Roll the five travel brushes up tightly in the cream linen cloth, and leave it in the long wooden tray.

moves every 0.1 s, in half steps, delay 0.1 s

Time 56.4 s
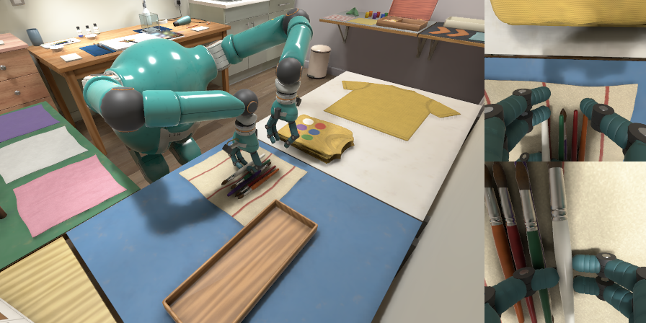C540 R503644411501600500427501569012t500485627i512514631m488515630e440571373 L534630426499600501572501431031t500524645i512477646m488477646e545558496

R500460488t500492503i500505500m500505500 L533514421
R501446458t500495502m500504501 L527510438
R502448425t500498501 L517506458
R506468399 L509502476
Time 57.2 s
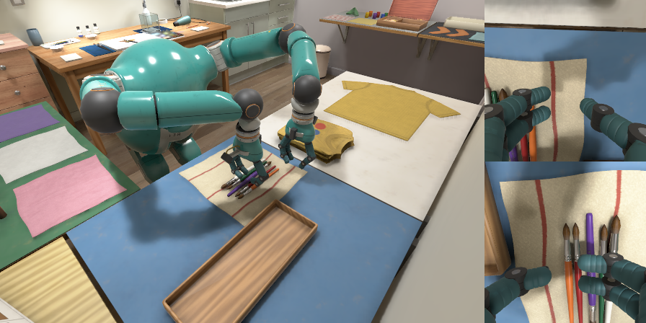C540 R505634382500600501427499568024t500478630i512519630m488520631e431570367 L542633409500600500573500432031t500524645i512477646m488477646e541563483

R504502442
R503500468
hold
hold
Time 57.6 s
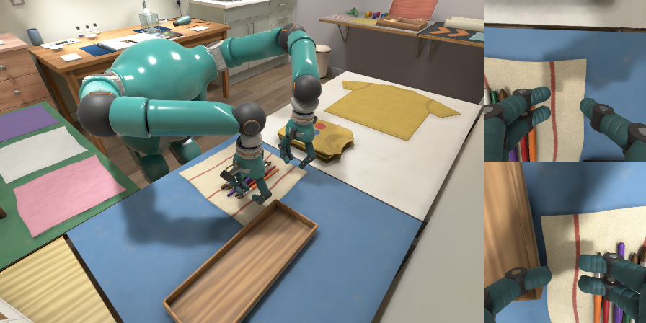C540 R506634371500600501427499568024t500478630i512519630m488520631e431570367 L542633409500600500573500432031t500524645i512477646m488477646e541564483

hold
Rt500499502i500503502m500502502
Rt500490509i500514511m500514511
Rt500471516i500533517m500533517
Rt500456515i500542515m500543515
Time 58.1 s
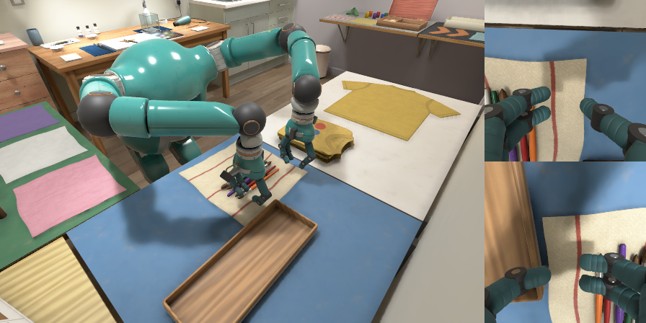C540 R506634371500600500427500568036t500474635i512526637m488526637e431570367 L542633409500600500573500432031t500524645i512477646m488477646e541564483

Rt500457507i500538507m500538507
Rt500473500
Rt500487498i500514498m500513498
Rt500495499
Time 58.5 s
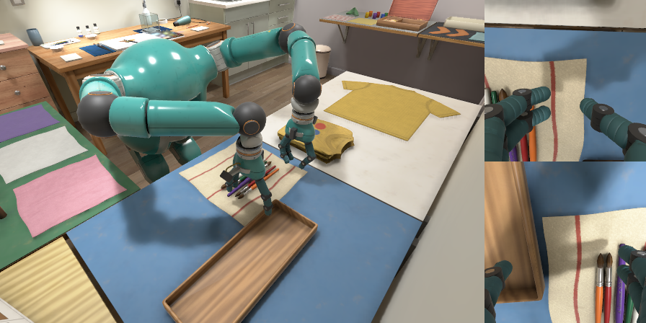C540 R506634371500600500427500568123t500428646i512569648m488569648e431570367 L542633409500600500573500432031t500524645i512477646m488477646e541564483

hold
hold
R500502500t500509500i500492500m500492500
Rt500512500i500488500m500489500 L500502500
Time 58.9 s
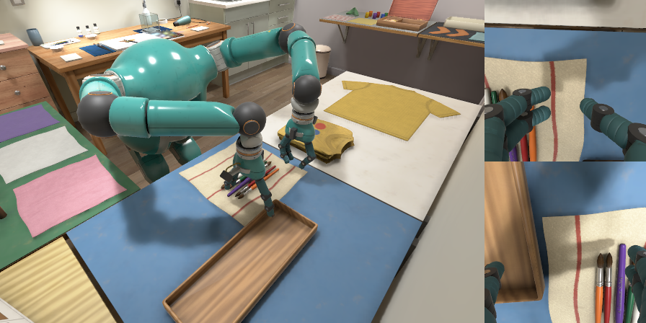C540 R506634371500600500427500568126t500427646i512572647m488572647e431570367 L542633409500600500573500432031t500524645i512477646m488477646e541564483

R497502499t500511499m500489499
R497502499t500509499i500490499m500490499 L500504500
Rt500507499i500490499m500490499
R499502498t500506500i500489500m500488500 L502502499
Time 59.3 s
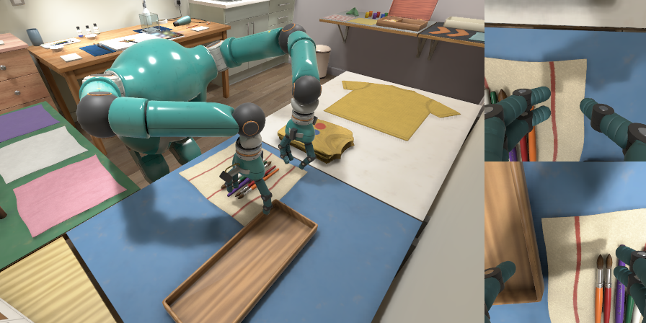C540 R505635371500600500427500568100t500440645i512557647m488557647e431571367 L542634409500600500573500432031t500524645i512477646m488477646e542564483

R497504499t500506500i500488500m500488500 L502502499
R497504499t500507500i500488500m500487500
R497502499t500508500i500488500m500488500 L500502500
R497502499t500508500i500488500m500488500 L500504500
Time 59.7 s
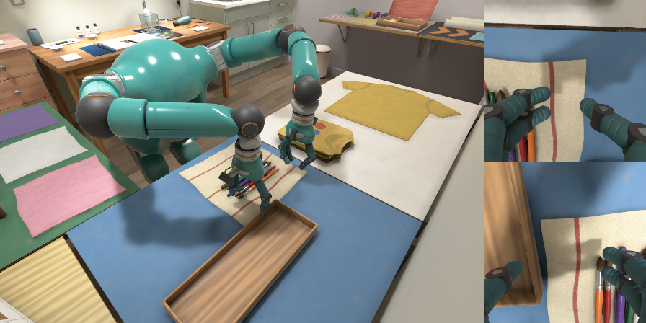C540 R505635371500600500427500568079t500448645i512544647m488543646e430571366 L542634409500600500573500432031t500524645i512477646m488477646e542564483

R497504499t500508500i500488500m500488500
Rt500509500i500488500m500488500 L502502499
R499502498t500509500i500488500m500488500 L502502499
R497502499t500509500i500490500m500494500 L501504502
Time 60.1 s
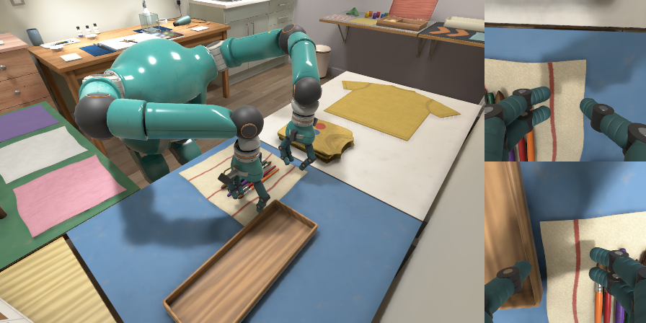C540 R504636371500600500427500568056t500458645i512531647m488530647e430571366 L542635409500600500573500432031t500524645i512477646m488477646e542564483

R497504499t500512500i500495500m500495500 L501504502
R497504499t500512500i500496500m500496500
Rt500512500m500497500 L502502499
R497502499t500502499i500496499m500497499
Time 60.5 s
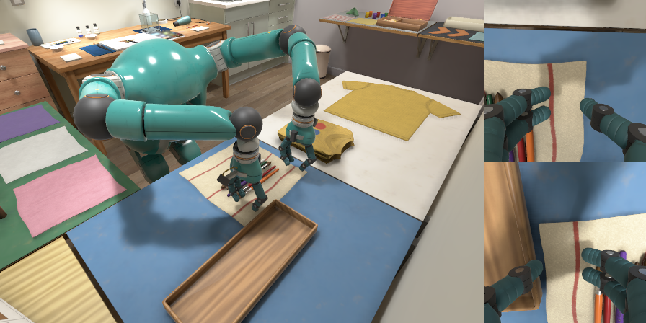C540 R504636371500600500427500568037t500471646i512524647m488524647e429571366 L542635409500600500573500432031t500524645i512477646m488477646e542565483

Rt500507498i500492498m500492498 L500504500
R499504498t500502500i500499500m500499500
Rt500508499i500496499m500496499 L500502500
R497502499t500500501i500504501m500504501 L500502500
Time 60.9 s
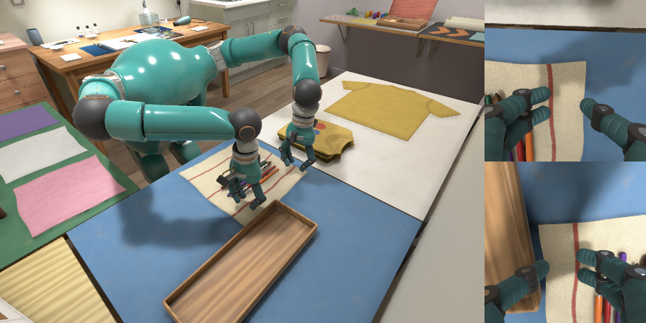C540 R504637370500600500427500568028t500476645i512520646m488521646e429572366 L542636409500600500573500432031t500524645i512477646m488477646e542565483

R497502499t500500501m500503501
L500502500
L502502499
R499502498
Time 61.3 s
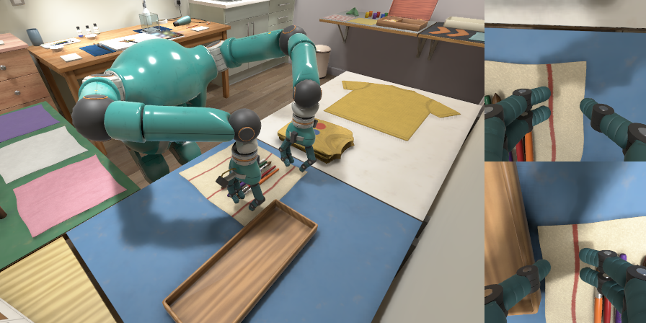C540 R503637370500600500427500568031t500476646i512523646m488523647e429572365 L542636409500600500573500432031t500524645i512477646m488477646e542565483

R497502499 L500502500
R498504501 L500504500
R500512500 L500512500
R500522500 L500522500
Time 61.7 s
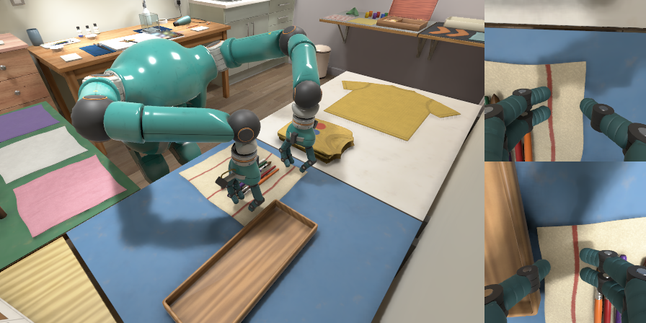C540 R503639370500600500427500568031t500476646i512523646m488523647e429572365 L542637409500600500573500432031t500524645i512477646m488477646e542566483

R500528500 L500528500
R500528500 L500528500
R500522500 L500522500
R500518500 L501518502
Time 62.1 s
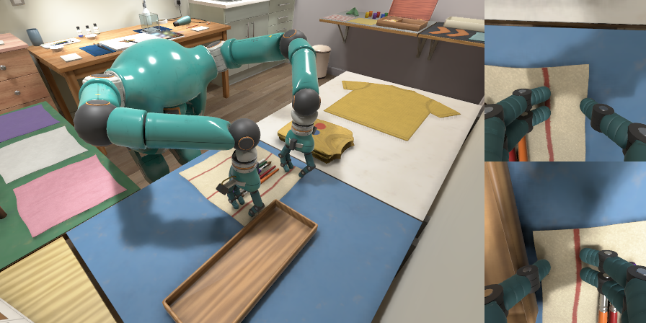C540 R503644370500600500427500568031t500476646i512523646m488523647e429575365 L542643409500600500573500431031t500524645i512477646m488477646e543569482

R500514500 L500514500
R500512500 L500512500
R500512500 L500514500
Rt500504500i500496500m500496500 Lt500497501i500503501m500503501
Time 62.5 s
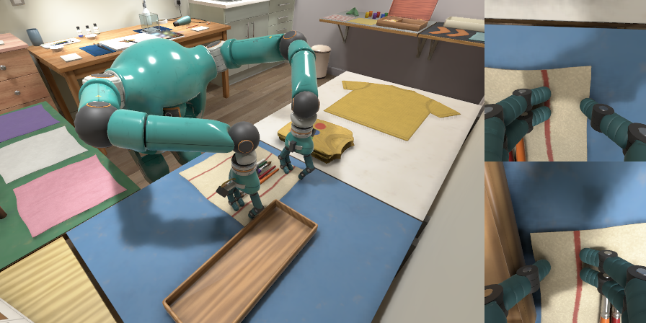C540 R503645370500600500427500568030t500476646i512523646m488523646e429576365 L542644409500600500573500431030t500524645i512477646m488477646e543569482

Rt500505500 Lt500496501m500504501
Rt500505500m500496500 Li500504501
Rt500505500i500496500m500496500 Lt500494500i500504500m500505500
Rt500505500i500496500m500496500 Lt500494500i500505500m500505500
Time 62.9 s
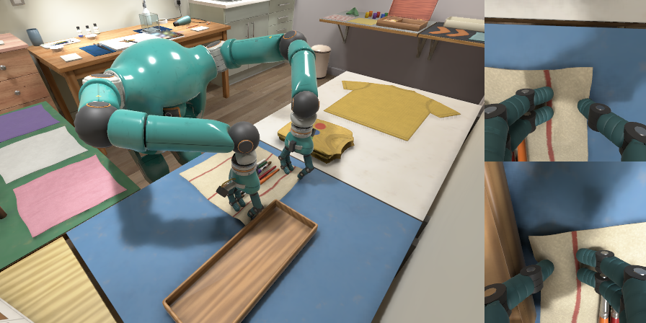C540 R503645370501600500427500568022t500480645i512519646m488519646e429576365 L542644409500600499573500431023t500521646i512481646m488481646e543569482

Rm500496500 Lt500494499m500505500
Rt500504501i500497501m500496501 Lt500495500i500504500m500504500
Rt500504501i500497501m500496501 Lt500495500i500504500m500504500
Rt500504501i500497501m500496501 Lm500504501
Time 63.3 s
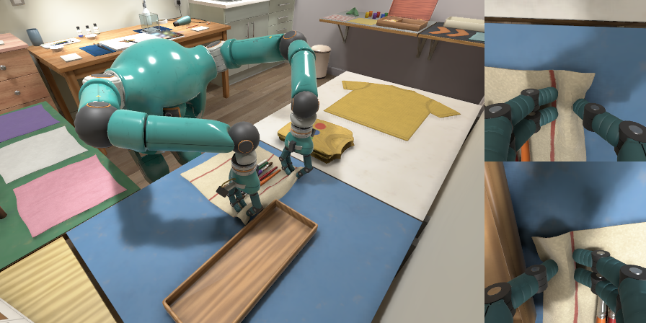C540 R503645370501600500427500568012t500486645i512515646m488515647e429576365 L542644409500600499573499431011t500514645i512486646m488486646e543569482

Rt500505500i500496500m500495500 Lt500496501i500503501
Rt500505500i500495500m500495500 Lt500496501i500503501m500504501
Rt500505500i500495500m500495500 Lt500496500i500504500m500504500
Rt500504500i500496500m500495500 Lt500495500i500504500m500505500
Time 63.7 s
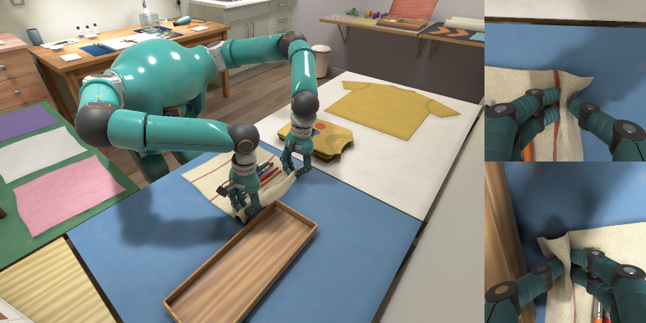C540 R503645370501600500427500568001t500492645i512510646m488509646e429576365 L542644409500600499573499431003t500510646i512490646m488491646e543569482

Rt500504500i500496500m500495500 Lt500495500i500504500m500505500
Rt500504500i500496500m500495500 Lt500495500i500504500
Rt500499500i500496500m500495500 Lt500495500i500504500m500504500
Ri500495500m500499500 Lt500500499i500505500m500505500
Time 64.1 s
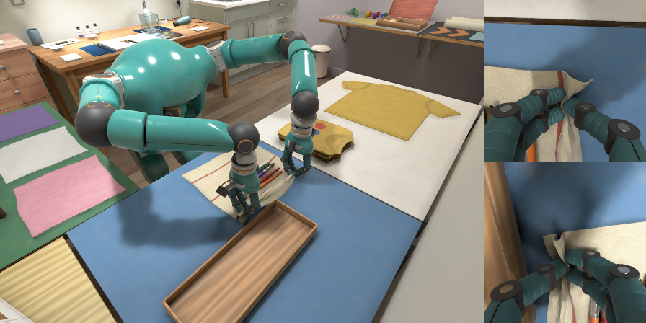C540 R503645370501600500427500568000t500493646i512506647m488506647e429576365 L542644409500600499573499431000t500507646i512493647m488493647e543569482

Ri500495500 Lt500500499i500505500m500501500
Ri500495500 Li500506499
Rt500505498i500497498m500496498 Li500503500m500501500
Rt500513494i500492495m500490495 Lt500491496i500506497m500507497
Rt500520489i500486492m500484492 Lt500483492i500511494m500513494
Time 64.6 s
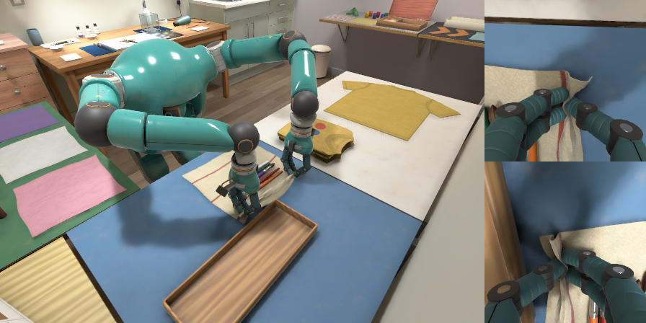C540 R503645370500600500427500568000t500492645i512504646m488506646e429576365 L542644409500600499573500431000t500509646i512495647m488495647e543569482

Rt500521489i500484492m500483492 Lt500477488i500516492m500517492
Lt500478488i500516492m500516492
hold
hold
R499508498 L502510503
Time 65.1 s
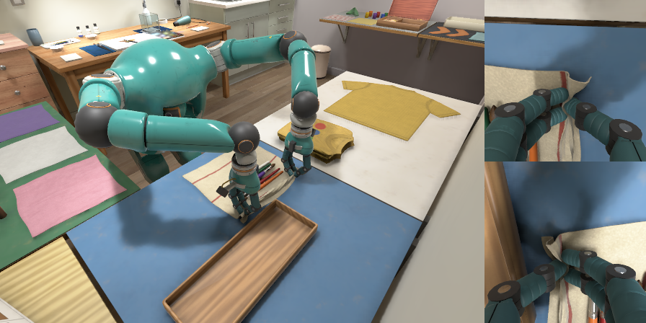C540 R503645370500600500427500568000t500493645i512504646m488505646e429576365 L542644409500600499573499431000t500508645i512495646m488496646e543569482

R497496499 L502498503
R496482500 L501484506
R490466503 L496466509
R484458509 L489458513
R482466513 L487466517e498472513
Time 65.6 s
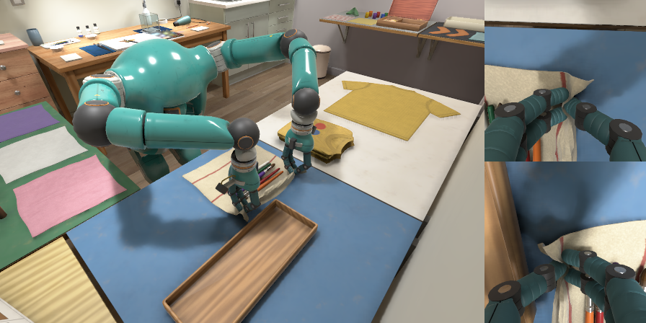C540 R502641371500600500427500568000t500493645i512504646m488505646e427573364 L541639410500600500573500432000t500508645i512496646m488496646e543566484

R482478513 L487478517
R488490507
L499498505
hold
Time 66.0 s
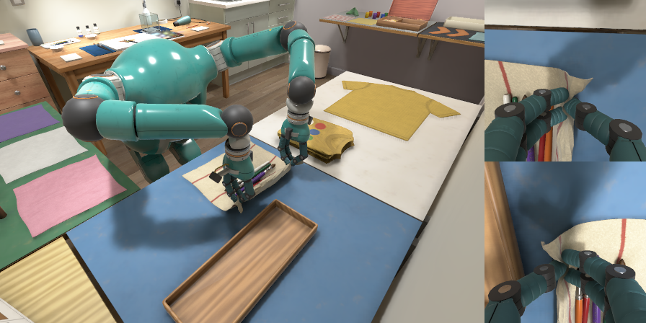C540 R499636373500600500427500568000t500493645i512504646m488505646e425571364 L539635413500600500573500431000t500508645i512496646m488496646e543563486

R499500498
hold
R496498500497500499500 L499500503
R487490510494500494500 L487492514496500493500
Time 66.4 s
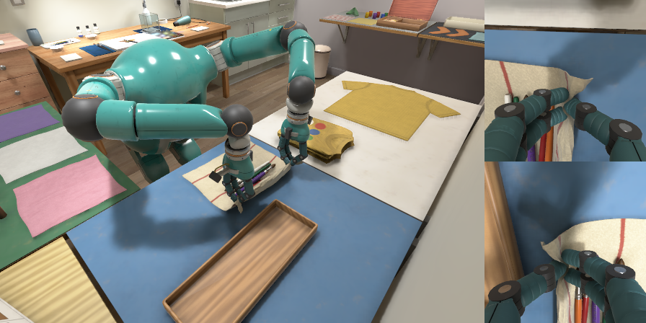C540 R499636374500600500427500568000t500493645i512504646m488505646e425571364 L539635413500600500573500431000t500508645i512496646m488496646e543563486

R475482521490500490500 L473484529490500487500
R460480535484500484500 L458480543484498484500
R453486543482500481500e442470492 L448484551483498482500
R454500540482502481500 L447496552483500482500
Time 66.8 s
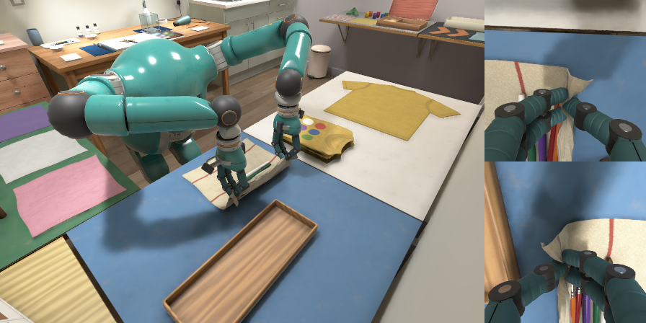C540 R493633379509599491427513567000t500493645i512504646m488505646e415566362 L532632419509599491573487432000t500508645i512496646m488496646e544555496

R460514535484502484500 L452512549484500484500
R469522527489500488500 L464522537488500486500
R481524518491500489500 L476524526491500489500
R485526511492500491500 L482528517492500491500
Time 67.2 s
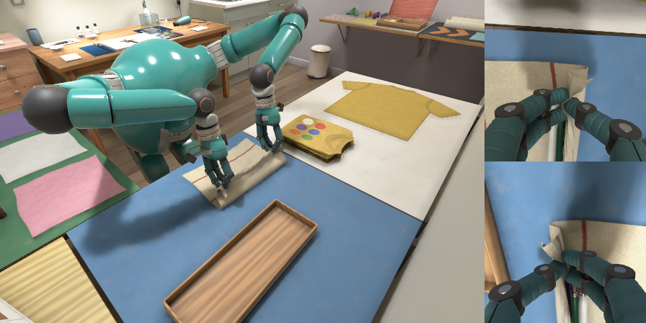C540 R486636385521596481430528565000t500493645i512504646m488505646e410565361 L523634427521596480570472434000t500507645i512496646m488496646e544552501

R489524509492500493500t500520489i500485492m500484492 L487528514493500492500i500515492e496498493
R491516508t500511493i500493495m500492495 L492518509t500488492i500507495m500508495e497498495
R491508505t500495498i500508499m500507499 L495506507t500504498i500492499m500492499
R495502503t500484500i500518500m500517500 L497502506t500516500i500482500m500482500
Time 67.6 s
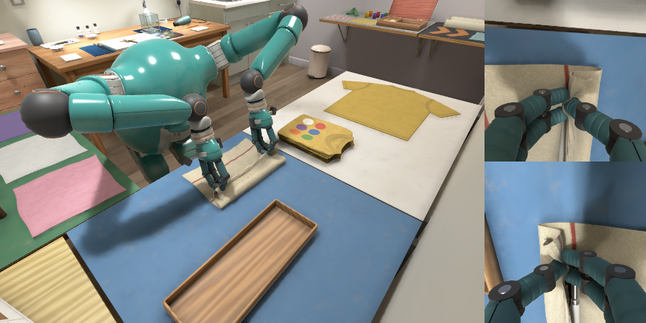C540 R484640387525594477431534564000t500493645i512504646m488505646e409566361 L521638429525594477568466435000t500508645i512495646m488496646e544552500

R495498503t500481501i500520501m500519501 L496498505t500518501i500480501m500480501
R492486509504500502500 L491488508502500503500
R484474516508500507500t500494501i500507501m500507501 L483476514507500508500i500493501m500493501
R472470532511500512500m500502500 L471470526511500512500t500502500
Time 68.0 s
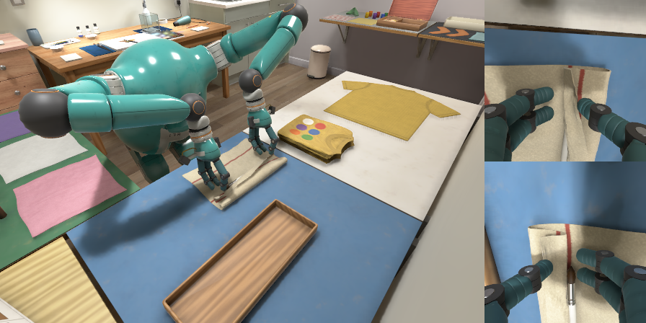C540 R482638389523595478431532565031t500475645i512523646m488523646e408565361 L520637431523595478569468435030t500524645i512477646m488477646e544551502

R460472546513500515500e495476507 L458472536515500514500
R452486558517500518500e500482507 L447484544517500518500t500499500i500501500
R451500563518500519500e504492502 L443498549518500519500
R453512559517500518500e508500502 L446510547517500518500
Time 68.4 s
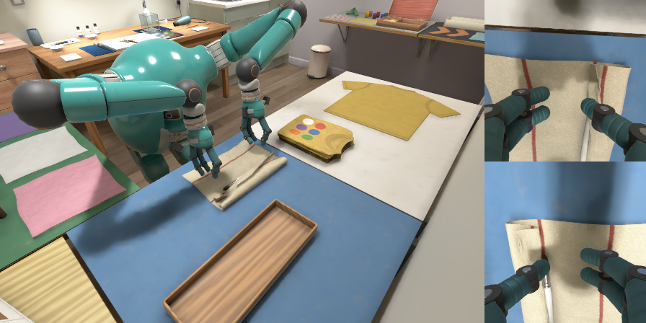C540 R473634399512599489428517567032t500475646i512524647m488524646e407562362 L510633440512599489572483433032t500525645i512476647m488476647e543549504

R458514555516500516500 L451514542516500516500
R469512541512500514500 L462514531512500514500
R479508528508500509500 L474508522508500509500
R488506516505500504500 L488504511
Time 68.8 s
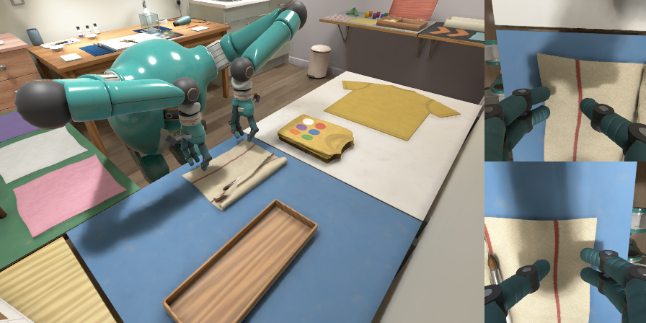C540 R465636410501600498427502568032t500475646i512524647m488524646e409562362 L500635448502600499573498432031t500524645i512476647m488476647e543551503

L496502505502500503500
L500502500501500502500
hold
hold
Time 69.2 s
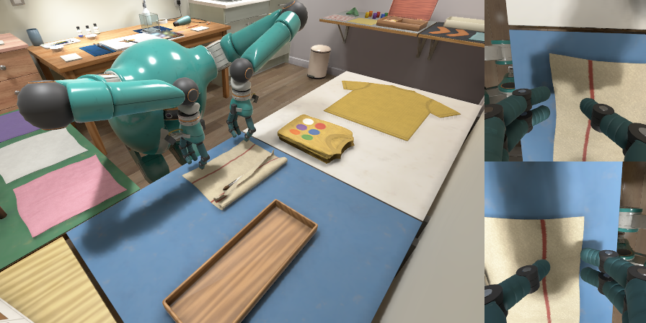C540 R464637411500600500427500568032t500475646i512524647m488524646e409563362 L499635449500600500573500432031t500524645i512476647m488476647e544551503

hold
R497512495 L506510499e499498498
R493524492 L511522498
R493532492 L512530497
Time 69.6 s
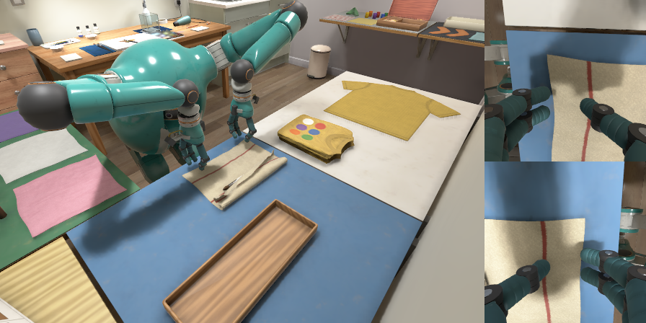C540 R463639410500600500427500568032t500475646i512524647m488524646e409564361 L500638449500600500573500432031t500524645i512476647m488476647e544551503

R495532496 L509534499
R498526497 L506528499
R499520498 L503520501
R500516500 L500516500
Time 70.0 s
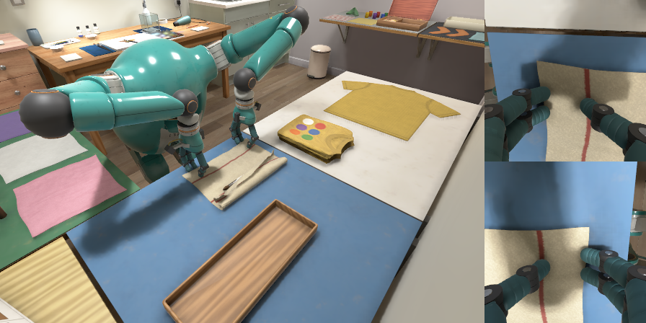C540 R463645409500600500427500568032t500475646i512524647m488524646e409567360 L502644449500600500573500432031t500524645i512476647m488476647e545554501

R500514500 L500514500
L500510500
Rt500505500i500496501m500497501 Lt500496500i500504500m500504500
hold
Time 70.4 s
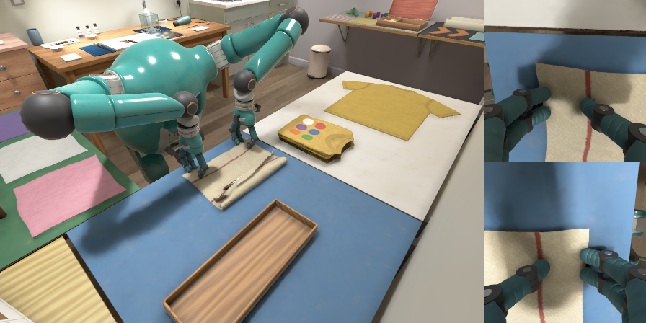C540 R462645410500600500427500568030t500475645i512523646m488523646e409567360 L501644449500600500573500432030t500524645i512477646m488477646e545555501

Rm500497501
Rt500505500i500496501m500496501 Lt500496501i500504501m500504501
Rt500505500i500496501m500496501 Lt500496501
Rt500505500m500496501 Li500503501m500504501
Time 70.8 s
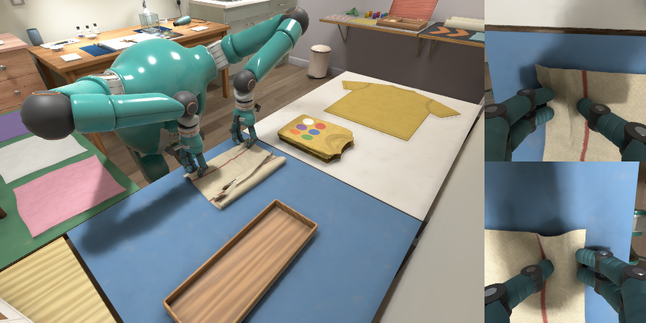C540 R462645410500600500427500568019t500481645i512517646m488518646e409567360 L501644449500600499573500432020t500519646i512482646m488482646e545555501

Rt500505500i500496500m500496500 Lt500495500i500504500m500504500
Rt500505500i500496500m500496500 Lt500495500i500505500m500505500
Rt500505500m500496501 Lt500495500m500505500
R499512498t500504500i500497501 Lt500495500i500504500
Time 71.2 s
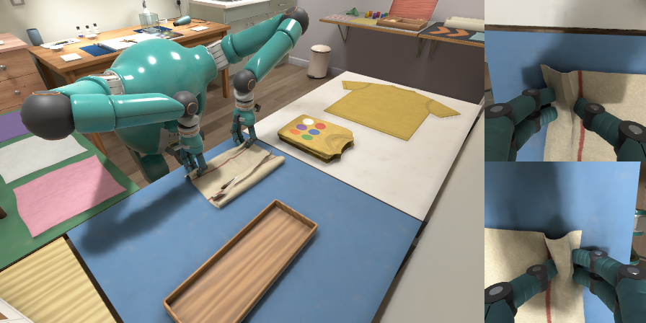C540 R463645410501600500427501568009t500487645i512512645m488513646e409567360 L501644448500600499573499432010t500514645i512487646m488487646e545555501

R497512499501500502500t500504500i500498501m500497501 Lt500495500i500504500m500504500
Rt500504500i500498501m500497501 Lt500496500m500504500
R499512498t500504501i500497501m500497501 L501510502t500496501i500503501
Rt500503501m500497501 Lt500496501i500503501m500503501
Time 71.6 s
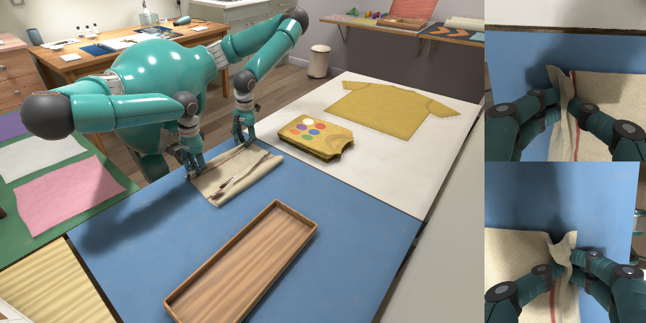C540 R463645410501600500427500568000t500492645i512509646m488508646e409568360 L501644448500600499573499432000t500509645i512491646m488492646e545555501

Rt500504501i500497501m500497501 Lt500496501i500503501m500503501
Rt500499500i500496500m500496500 Lt500497500i500504500m500504500
Ri500496500m500495500 Lt500500499i500505500m500505500
Ri500495500m500495500 Lt500500499i500506500m500506500
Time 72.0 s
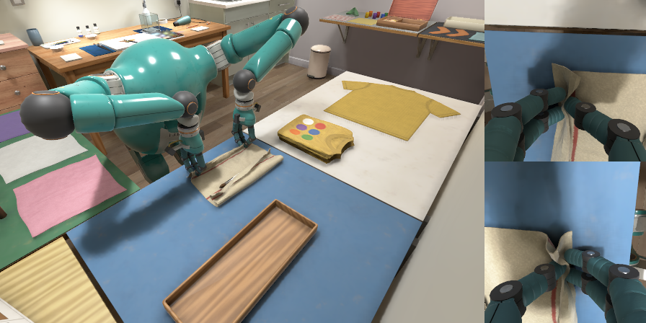C540 R463645410501600500427501568000t500492646i512506646m488505646e409567360 L501644448500600499573499432000t500508646i512493647m488494647e545555501

Rm500501500 Li500501500
Ri500496500m500501500 Lt500494498i500503499m500503499
Rt500505498i500498499m500497499 Lt500485494i500509496m500508496
Rt500513494i500492496m500490496 Lt500478489i500514493m500513492
Rt500520490i500487493m500484493 Lt500477487i500516491m500516491
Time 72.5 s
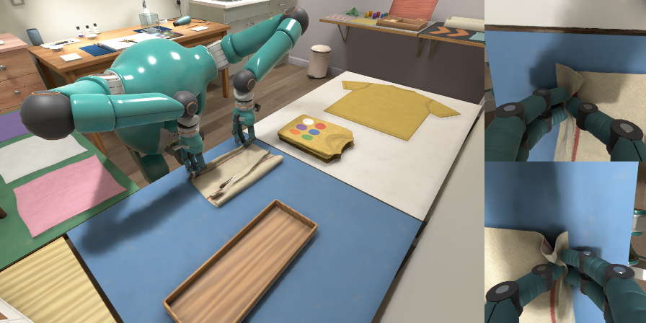C540 R462645410501600500427500568000t500491645i512504646m488504646e409567360 L501644448500600499573499432000t500508646i512495647m488496647e545555501

Rt500521489i500485493m500484492 Li500516492
Ri500486493 Lt500478488
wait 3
R499504498 L502504503
R500490496 L504490502
R502474492 L506472499
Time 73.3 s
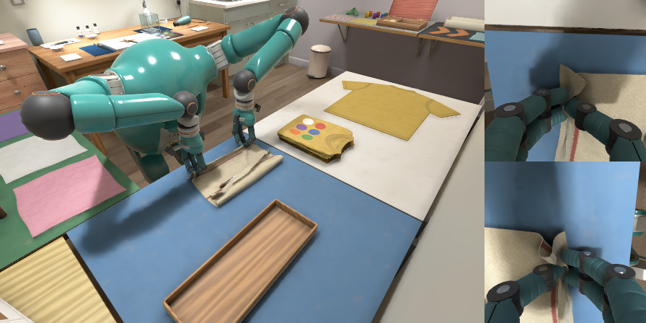C540 R463645410500600500427500568000t500492645i512504646m488503646e409567360 L502644449500600500573500432000t500507645i512496646m488496646e545555502

R507460489e490476506 L512460493
R512460484 L517462490
R515472482 L518472487
R512484484 L515484489
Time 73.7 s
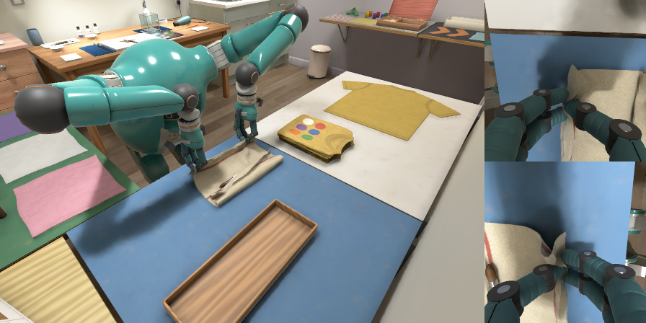C540 R465638407500600500427500568000t500492645i512504646m488503646e407564361 L504637447500600500573500431000t500507645i512496646m488496646e545552504

L509494495
hold
hold
R512486484501500502500 L516488491503500501500
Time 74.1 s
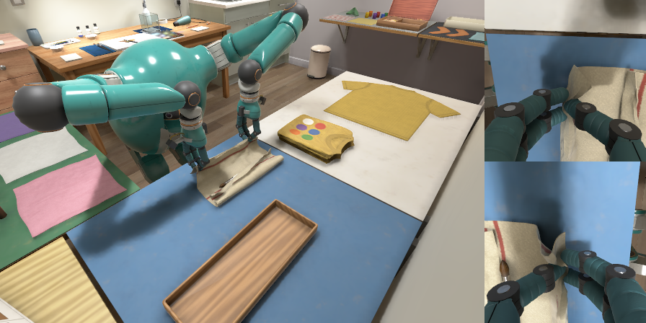C540 R466636406500600500427500568000t500492645i512504646m488503646e407563361 L505635445500600500573500431000t500507645i512496646m488496646e545552504

R529472470502500503500 L531476477e496492500
R542464457502500503500 L543468463504500502500
R546462452503500505500 L549466458505500504500
R551466445503500505500 L555470454505500504500
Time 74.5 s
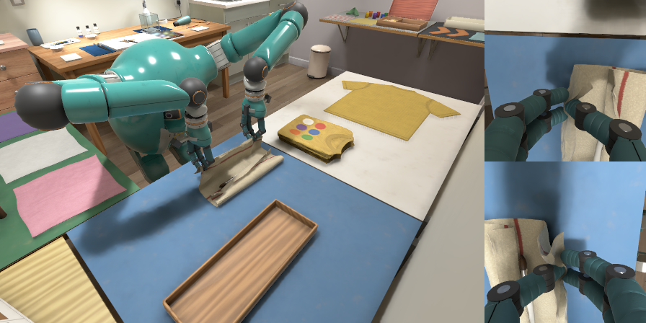C540 R473631400498600502427497568000t500492645i512504646m488503646e410563362 L512630439498600502573503431000t500507645i512496646m488496646e544552503

R555474443503500505500 L557478451505500504500
R556486442503500505500e537502508 L559490450505498504500
R556498442502500503500e540506509 L559502450504498502500
R555510440502502503500e544514509 L560514451504500502500
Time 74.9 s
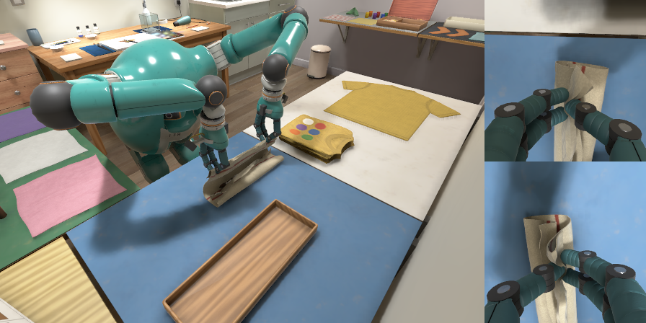C540 R485626389495600505427492568000t500492645i512504646m488503646e418564364 L523626429494600505573507432000t500507645i512496646m488496646e544555497

R554524441502502503500 L556524453504500502500
R548538447502500503500 L550536459504500502500
R540546454502500503500 L543542466504500502500
R528546465502500503500 L531540477504500502500
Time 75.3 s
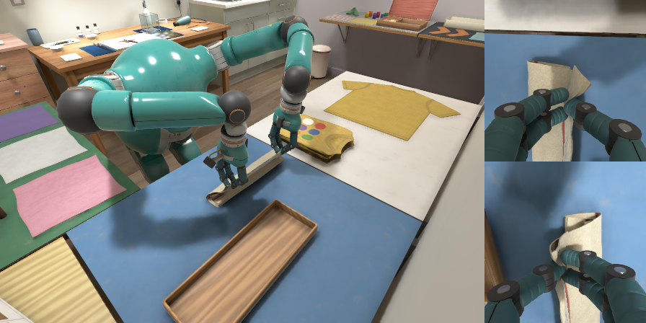C540 R496632378492599508427489568000t500492645i512504646m488503646e427570365 L533632419491599507572511432000t500507645i512496646m488496646e543562487

R516540477 L521536488503500501500
R510536485501500502500 L515534494
R506530487t500519489 L511530496503500501500t500479488i500515492m500515492
R506520487t500509494i500496496m500495496 L513518495t500490493i500505496m500505496
